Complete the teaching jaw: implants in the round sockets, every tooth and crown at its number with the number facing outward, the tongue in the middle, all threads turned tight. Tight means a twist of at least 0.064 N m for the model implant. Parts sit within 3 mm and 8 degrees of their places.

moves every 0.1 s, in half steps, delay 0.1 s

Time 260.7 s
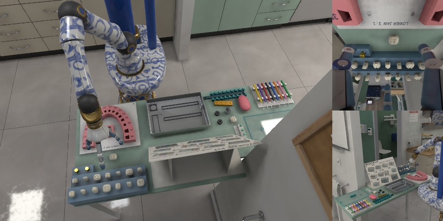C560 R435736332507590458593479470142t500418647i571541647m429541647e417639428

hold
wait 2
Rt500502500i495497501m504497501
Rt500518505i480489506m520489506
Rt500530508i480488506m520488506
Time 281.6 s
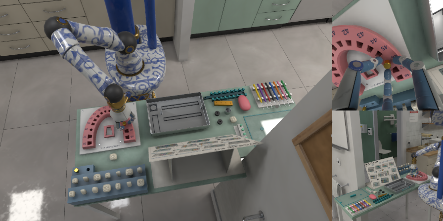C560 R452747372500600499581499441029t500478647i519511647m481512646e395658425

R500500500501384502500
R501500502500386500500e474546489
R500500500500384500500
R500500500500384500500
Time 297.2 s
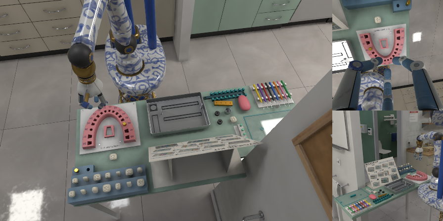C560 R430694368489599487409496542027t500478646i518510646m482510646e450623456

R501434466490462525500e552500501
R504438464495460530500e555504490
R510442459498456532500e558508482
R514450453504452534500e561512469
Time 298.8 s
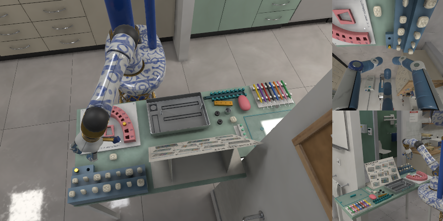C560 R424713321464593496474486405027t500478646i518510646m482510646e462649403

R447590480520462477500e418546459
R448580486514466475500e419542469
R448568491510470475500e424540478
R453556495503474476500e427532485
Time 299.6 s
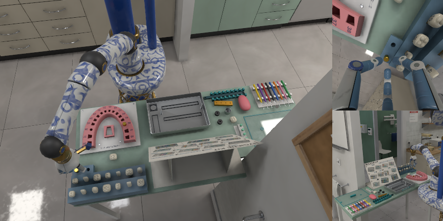C560 R405740317496600501513502401027t500478646i518510646m482510646e432666393

R485512501496494493500
R494504501
hold
R500500500500500500500
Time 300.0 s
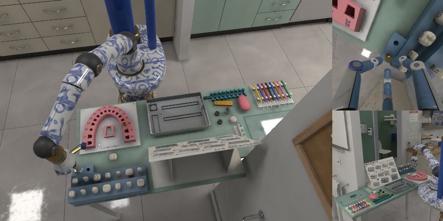C560 R403742316499600500516500401027t500478646i518510646m482510646e429667393

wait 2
R502510499500498500500
R501520497
R501528497
R500530500
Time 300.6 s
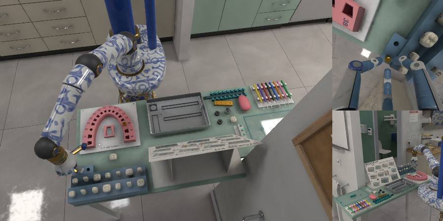C560 R403745316499600500516500401027t500478646i518510646m482510646e429669392

R501522502
R500514500
hold
hold
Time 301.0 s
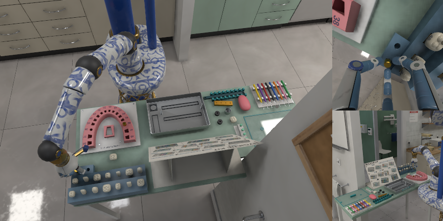C560 R403750316499600500517500401027t500478646i518510646m482510646e429670392

hold
Rt500504500i496498500m504498500
hold
Rt500504500i496498500m504498500
Rt500504500i496498500m504498500
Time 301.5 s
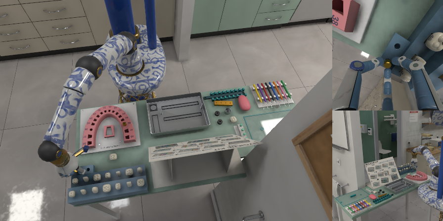C560 R403749316499600500517500401020t500482646i516509646m485509647e429670392

Rt500504500i496498500m504498500
Rt500504500i496498500m504497500
Rt500501499i497498498m503498498
Rt500504497i493496495m507495495
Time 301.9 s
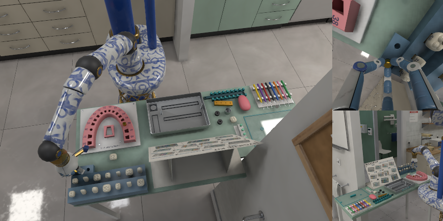C560 R403749316499600500517500401015t500484647i513508647m487508647e429670392

Rt500508496i489493493m512493493
Rt500509496i489494494
R500496500m511495494
R500490500
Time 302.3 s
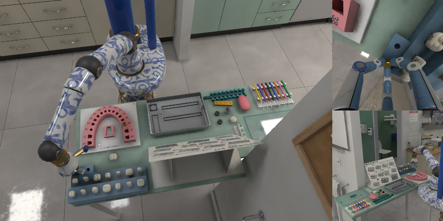C560 R403749316499600500517500401013t500485646i513507646m488507646e429670392

R500482500
R500476500
R500468500
R500464500
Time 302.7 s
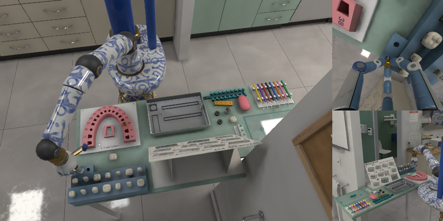C560 R403744316499600500516500401013t500485646i513507646m488507646e429668393

R501456506500488500500
R504448516500468500500
R506452538500446500500
R509470563500426500500
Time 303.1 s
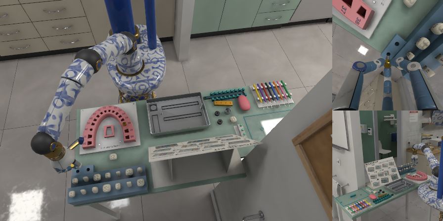C560 R404734320499600499539500408013t500485646i513507646m488507646e429660397

R513484574502416499500
R513490574502414499500
R513492570503412501500
R513492570503412501500
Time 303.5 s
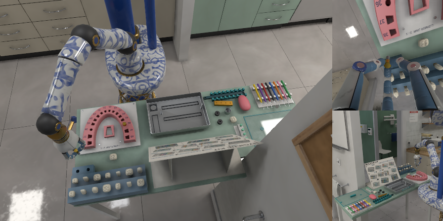C560 R406732336498600499587501451013t500485646i513507646m488507646e429645411

R512492568502412499500
R512492568502410499500
R514492571502410499500
R513494574502412499500
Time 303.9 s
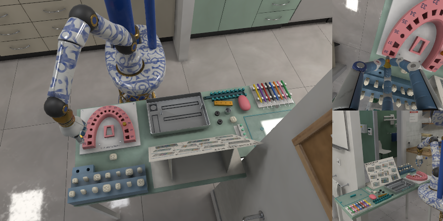C560 R409730352499600499598502517013t500485646i513507646m488507646e429636425

R511504571502420499500
R509524558503430501500
R507536537503450501500
R502536517502474499500
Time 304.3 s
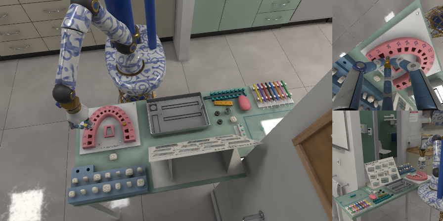C560 R411735364498600499577502564013t500485646i513507646m488507646e429632433

R500526504
R500516500500498500500
hold
R500502500
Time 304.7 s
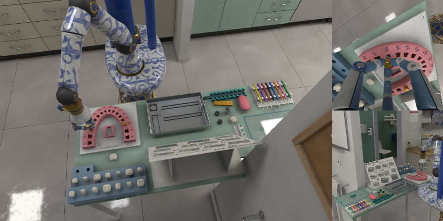C560 R411739365499600499574502568013t500485646i513507646m488507646e428632432

hold
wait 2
R500502500
R501504502497500499500
R502506504
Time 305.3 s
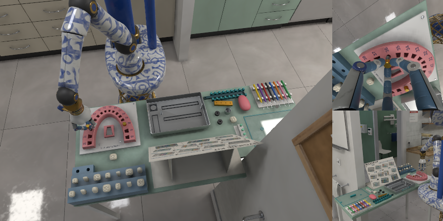C560 R411739365499600499574502567013t500485646i513507646m488507646e428632432

R500508504
R500510500
R500512500
R500512500
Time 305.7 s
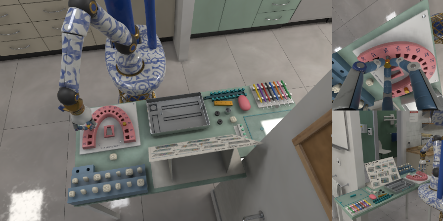C560 R411741365499600498574502567013t500485646i513507646m488507646e427633431

R500510500
R500510500
R500510500
R500510500
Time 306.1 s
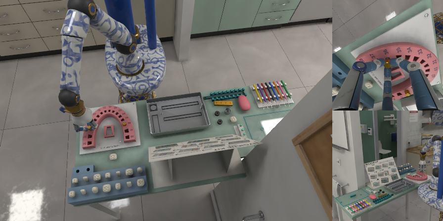C560 R411744365499600498574502567013t500485646i513507646m488507646e427634430

R500508500
Ri490494495m510493494
hold
hold
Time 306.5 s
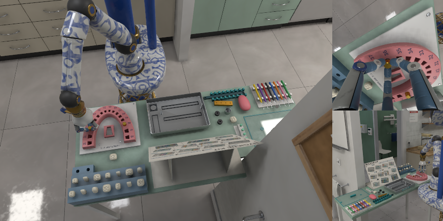C560 R411745365499600498574502567013t500486646i512507646m488507646e426634430

R500502500500532500500
R500502500500566500500
R500500500500590500500
R500500500499608498500
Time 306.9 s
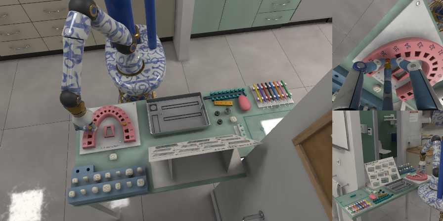C560 R411745365499600498595502530013t500485646i513507646m488507646e429633429

R499502498499614498500
R500500500502616499500
R500500500502614499500
R500500500500614500500
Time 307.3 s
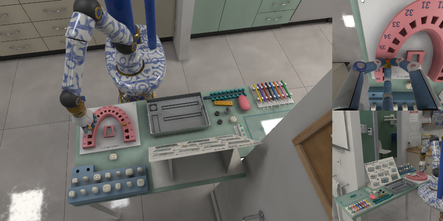C560 R411745365499600499584500445013t500485646i513507646m488507646e434633427

R500500500500616500500
R500500500500616500500
R500500500500616500500
R500500500500614500500
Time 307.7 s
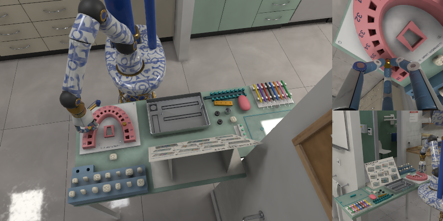C560 R411745365499600500510500401013t500485646i513507646m488507646e438633425

R500500500500614500500
R500500500500614500500
R500500500500614500500
R500500500498616501500
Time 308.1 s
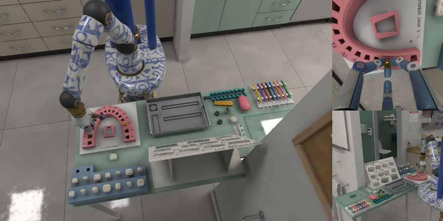C560 R411745365499600500430499429013t500485646i513507646m488507646e443634422

R500500500498614501500
R500500500500616500500
R500500500500616500500
R500498500498614501500
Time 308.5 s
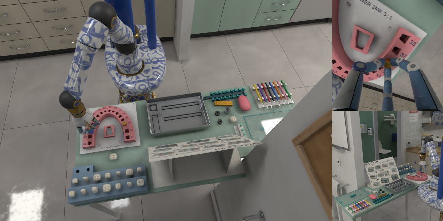C560 R411746365499600500400499510013t500485646i513507646m488507646e448635420

R500498500498616501500
R500500500500616500500
R499498498500616500500
R499498498500606500500
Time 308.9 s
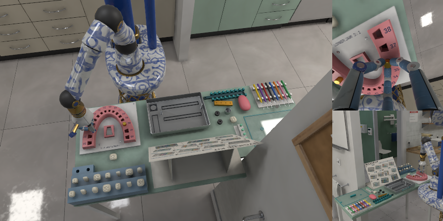C560 R411746365499600500444500583013t500485646i513507646m488507646e453636418

R500498500500566500500
R500498500501522502500
hold
R500498500500500500500
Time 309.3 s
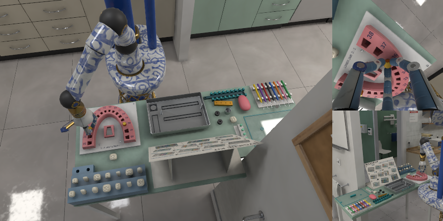C560 R411746365499600500472500596013t500485646i513507646m488507646e456637416

hold
Rt500506497i492496496m507494496
R499498498500498500500t500502499i497499499m503498499
R499498498500492500500t500499500i501500500m499500500
R500498500500468500500i501500500m499501500
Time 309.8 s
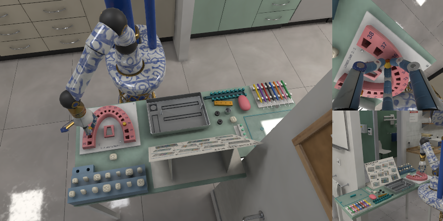C560 R411745365499600500469500595015t500485646i513508647m486508647e456637416

R500500500500442500500t500498500i502500500m499501499
R500500500500414500500t500497500i502501500m499501499
R500500500500394500500t500495500i505503500m496503500
R500500500500388500500m496502500
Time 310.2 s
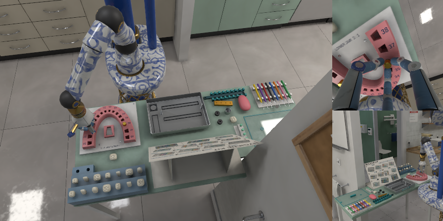C560 R411745365499600499420499559021t500481646i516509647m484510646e451636419

R500500500500384500500t500497500
R500500500500384500500
R500500500502384499500
R500500500502384499500t500499501
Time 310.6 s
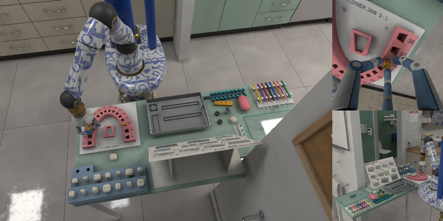C560 R411746365499600500403499475028t500478646i519511647m481511646e446634421

R500498500500386500500
R501498502500386500500
R498500501500384500500
R500500500502384499500
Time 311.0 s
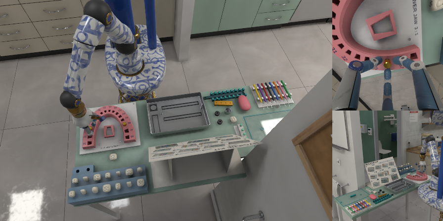C560 R411746365499600499458499409028t500477647i519511647m481511646e441634423

R500500500502384499500
R500500500500384500500
R500500500500384500500
R500500500500384500500
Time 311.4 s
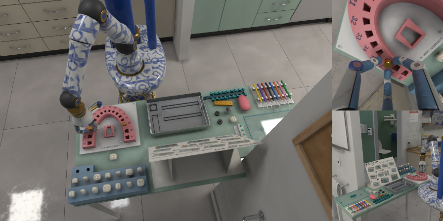C560 R411746365499600499545500411028t500477647i519511647m481511646e436633425

R500500500500386500500
R500500500500384500500
R500500500502386499500
R500500500502384499500
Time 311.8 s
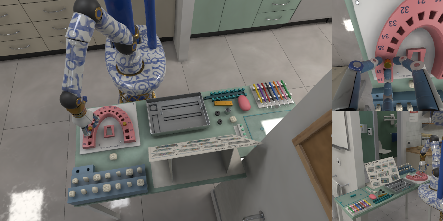C560 R411746365499600500597501477028t500477647i519511647m481511646e431634427

R500500500500384500500
R500500500500386500500
R500500500500394500500
R500498500500432500500
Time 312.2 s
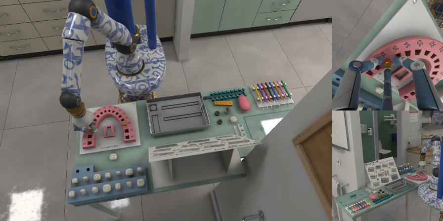C560 R411746365499600500580501560028t500477647i519511647m481511646e427634429

R501498502500478500500
hold
R500500500
Rt500504500i498499500m502499501
Rt500506500i496497500m504498501
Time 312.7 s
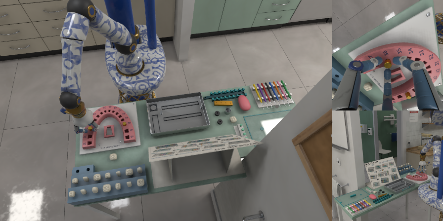C560 R411746365499600500574501567028t500478647i519511647m481511646e426634429

R500500500500502500500t500506500m504498500
R500500500500504500500t500506500i496497500m505497500
R500500500500510500500t500506500i495498500m505497500
R500500500500532500500t500506500i495498500m505497500
